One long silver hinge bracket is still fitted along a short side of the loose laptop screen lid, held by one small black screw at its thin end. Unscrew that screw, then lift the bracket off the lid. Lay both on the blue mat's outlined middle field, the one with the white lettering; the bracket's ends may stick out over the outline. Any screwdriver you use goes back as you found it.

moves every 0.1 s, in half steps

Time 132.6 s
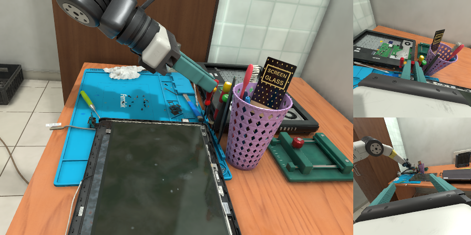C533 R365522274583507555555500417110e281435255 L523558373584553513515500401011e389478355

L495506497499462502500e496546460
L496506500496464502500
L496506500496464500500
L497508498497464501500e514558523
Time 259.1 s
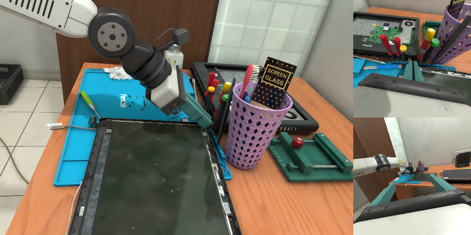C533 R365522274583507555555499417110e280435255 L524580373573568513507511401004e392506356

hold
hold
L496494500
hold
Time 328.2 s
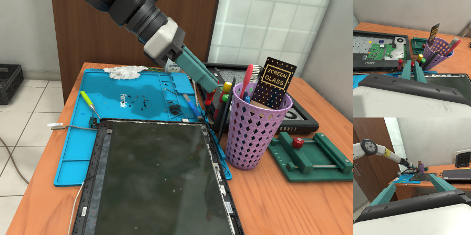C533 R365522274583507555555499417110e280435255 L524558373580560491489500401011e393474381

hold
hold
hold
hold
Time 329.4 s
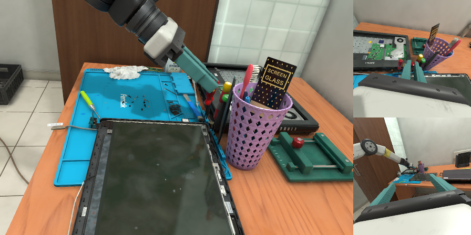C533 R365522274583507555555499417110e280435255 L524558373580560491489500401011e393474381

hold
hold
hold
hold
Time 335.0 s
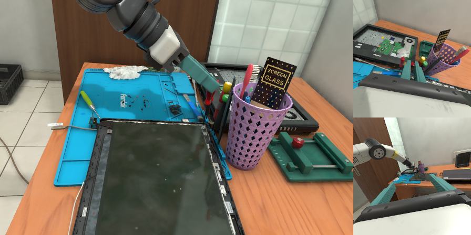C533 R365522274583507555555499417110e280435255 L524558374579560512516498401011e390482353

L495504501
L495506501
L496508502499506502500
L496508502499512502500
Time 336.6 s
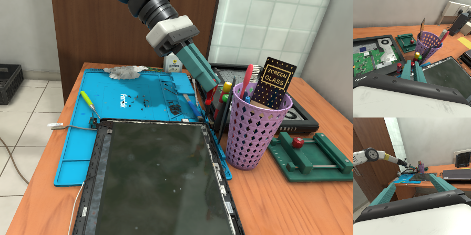C533 R365522274583507555555499417110e280435255 L524558373569560459451497413011e395487391

hold
L496504502
L498504503500500500500
hold
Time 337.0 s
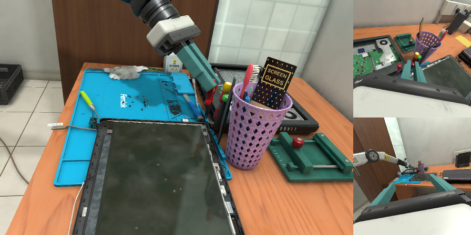C533 R365522274583507555555499417110e280435255 L524558373568560458449497414011e395489392

L496504502
hold
hold
L497504501503494499500
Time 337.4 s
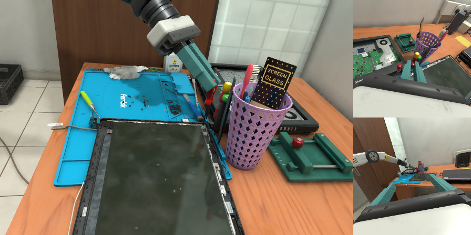C533 R365522274583507555555499417110e280435255 L524558373568560457449497414011e395489392

L497504501503486499500
L498504503500478500500
L498504503500470500500
L495504504500466500500
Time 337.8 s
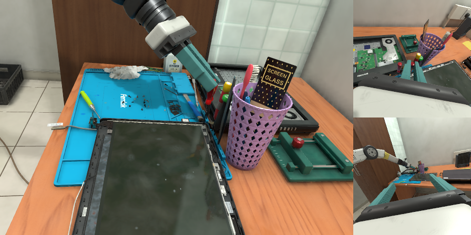C533 R365522274583507555555499417110e280435255 L524558373574560469463498407011e394481388

L493504503500466500500
L495506504499464502500
L495506501501464503500
L495508501501464503500
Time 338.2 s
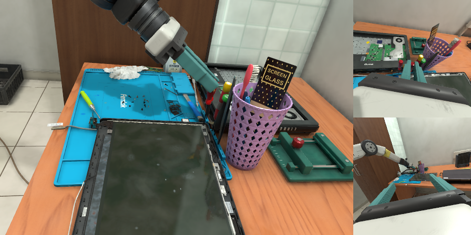C533 R365522274583507555555499417110e280435255 L524558374579560490489498401011e393475380

L492510505499466502500
L491510504500466500500
L491510504500468500500
L491508504500468500500
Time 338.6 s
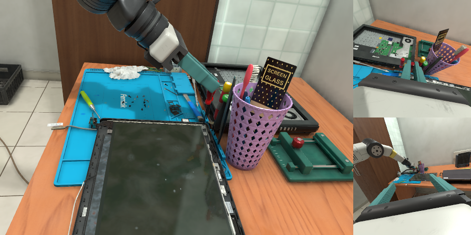C533 R365522274583507555555499417110e280435255 L524558374579560509513498401011e390481357

L494506506499466502500
L496506502501466503500
L495504501502466501500
L493504500501468498500
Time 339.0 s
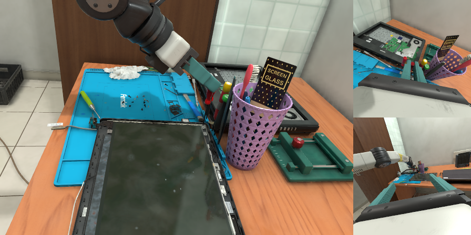C533 R365522274583507555555500417110e280435255 L524558375574561528538497407011e388499344

L494504499501476498500
L496502500500484500500
L496494502
L497490501500506500500
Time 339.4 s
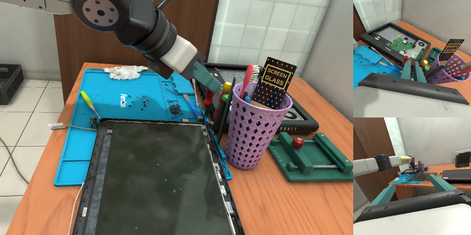C533 R365522274583507555555499417110e280435255 L524558375570561538549498413011e388506346

L498488499500522500500
L497492501498534499500
L496496502498536499500
L496500500500534500500
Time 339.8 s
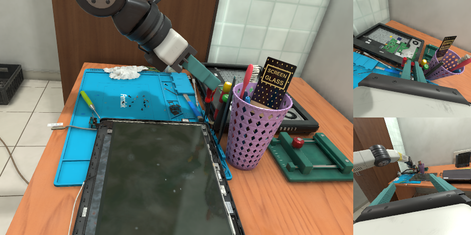C533 R365522274583507555555499417110e280435255 L524557375577560522530497405011e388492345

L496500500502534501500e517428569
L498500499501536503500
L498498496499536502500
L496496495500536500500
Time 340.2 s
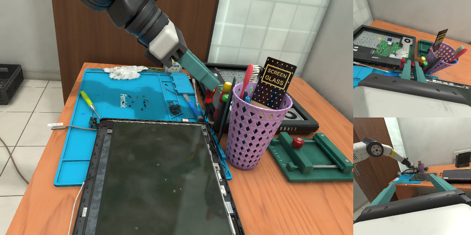C533 R365522274583507555555499417110e280435255 L524558374579561503505498400011e391477363

L498494496500538500500
L498496496500546500500
L498498496498554499500
L496500500498552499500
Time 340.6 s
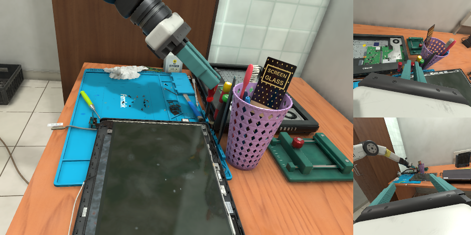C533 R365522274583507555555499417110e280435255 L525556373577560477473498404011e393477381

L494502499500544500500
L492502498500532500500
L492502498500520500500
L494500499500510500500
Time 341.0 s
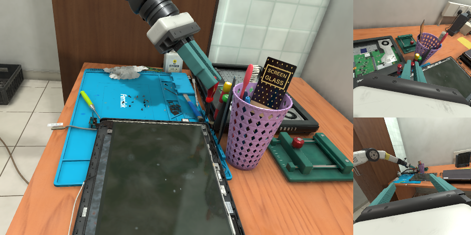C533 R366522274583507555555499417110e280435255 L524557373569560459450498413011e395486389

hold
hold
hold
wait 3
L497496498
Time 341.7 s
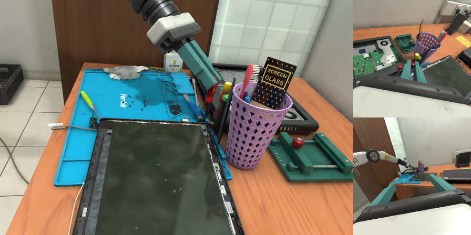C533 R366522275583507555555499417110e280435255 L524557373568560458449498414011e395487389

hold
L497496498
hold
hold
L489494498
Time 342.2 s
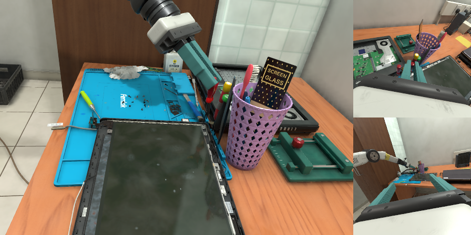C533 R366522274583507555555499417110e280435255 L524557373568560458449498414011e395487389

L483490501
L480486509499492502500
L480488521498480503500
L484492535495468504500
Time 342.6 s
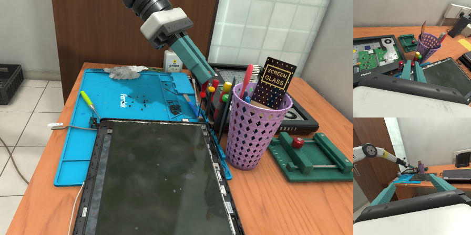C533 R366522274583507555555499417110e280435255 L521555376571561464458496409011e393478388

L489496545495458504500
L492498549497454505500
L495500546496456507500
L501502540495466504500
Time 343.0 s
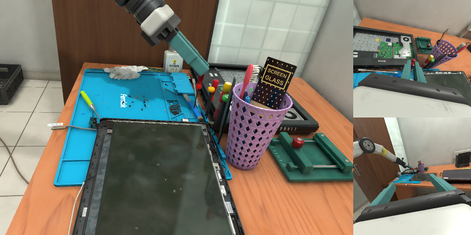C533 R365522274583507555555499417110e280435255 L520556386577563486489491401011e391470385

L511502528497478501500
L521502515500488500500
L526504504
L518506501500498500500
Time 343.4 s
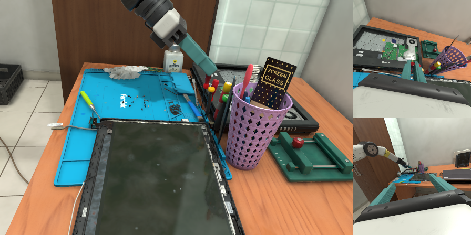C533 R366522274583507555555499417110e280435255 L525557389577563492497490400011e393476381

L507506500
L502502501
L499502502
hold
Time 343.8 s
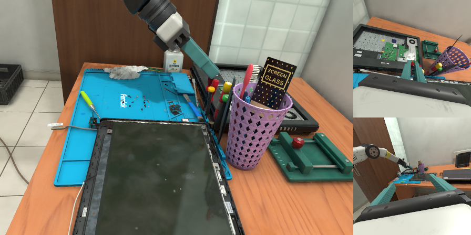C533 R365522274583507555555499417110e280435255 L526558389577563492498490401011e394480380

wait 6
L496498502
hold
hold
L496496500
hold
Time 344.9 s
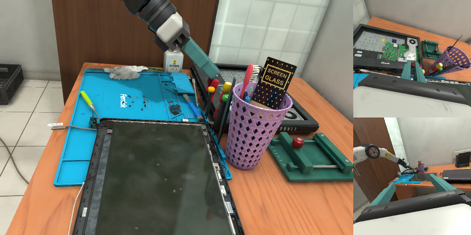C533 R366522274583507555555499417110e280435255 L526558390577563492498490401011e394480381

hold
hold
L497498501
L497500501
hold
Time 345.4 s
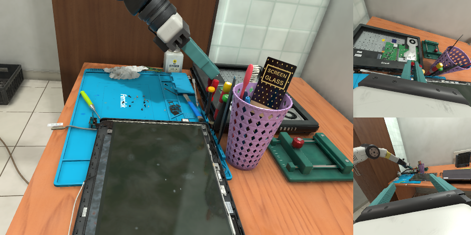C533 R366522274583507555555499417110e280435255 L526559390577563492498490401011e394480381

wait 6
L497498498
hold
hold
L496498500
L496500500
L496500500
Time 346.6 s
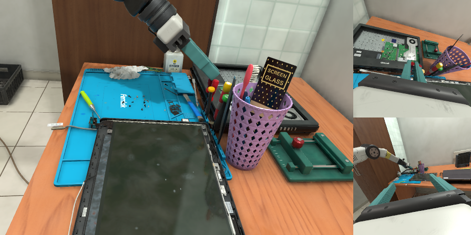C533 R365522274583507555555499417110e280435255 L526559389577563492498490401011e394481380

L495502501
hold
hold
hold
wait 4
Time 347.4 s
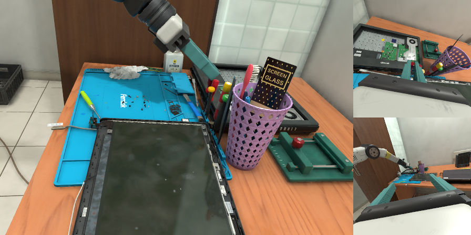C533 R365522274583507555555499417110e280435255 L526559389577563492498490401011e394480381

L496500502
hold
L496498502
L495498504
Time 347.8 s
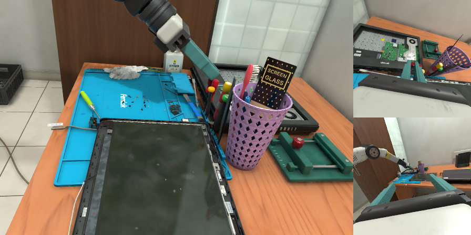C533 R365522274583507555555499417110e280435255 L526559389577563492498490401011e394481381

hold
hold
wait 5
L496500500
hold
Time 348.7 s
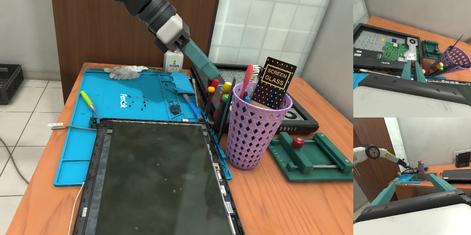C533 R365522274583507555555499417110e280435255 L526559390577563492498490401011e394481381

L496502500
hold
hold
hold
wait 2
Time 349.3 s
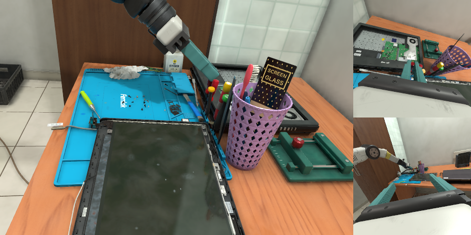C533 R366522274583507555555499417110e280435255 L526560390577563492498490401011e394481381

L496500500
L496504500
L496504500
L496504500
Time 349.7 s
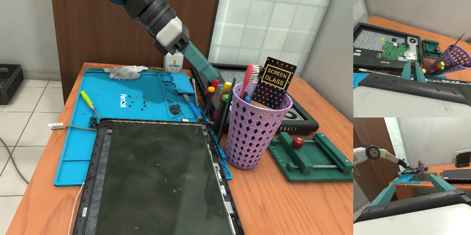C533 R365522274583507555555499417110e280435255 L526561390577563492498490401011e394481381

hold
hold
hold
L497500498503500499500
L494498499504500498500
